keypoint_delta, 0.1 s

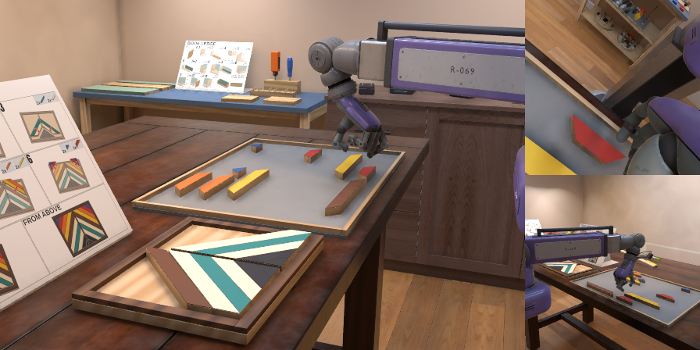R 209 333 1367, -19 98 7, 91 20 -36, 22, tips 16 19 106, 17 77 106, 6 36 86, -9 31 78, -18 32 70. Base. Camera 392, 0 27 96, 100 -1 0

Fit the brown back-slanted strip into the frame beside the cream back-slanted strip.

R499499498505502498497500502t501500500i500500500m500500500r500500499l500500501 B496535500
